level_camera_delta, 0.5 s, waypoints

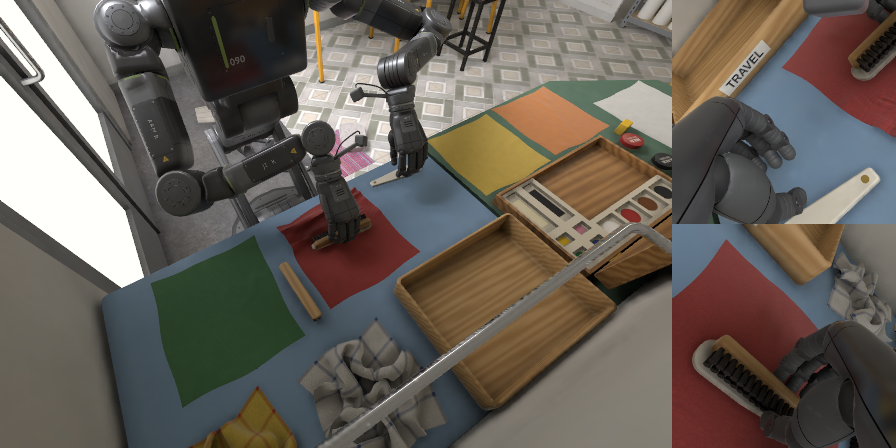R 0 634 428, -12 99 -7, 53 0 -85, 25, tips 16 26 125, 21 67 125, 4 66 125, -12 65 121, -27 63 109. L 144 592 589, 0 100 0, -29 0 96, 26, tips 15 -26 124, 21 -67 125, 4 -68 125, -13 -68 121, -27 -70 110. Base. Camera 663, -2 82 57, 100 2 0

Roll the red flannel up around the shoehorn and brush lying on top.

R500500500500500500515t499493500i500508500m500508500r500510500l500514500 L500500500500500500499t500500500i500500500m500500500r500500500l500500500 B500500500
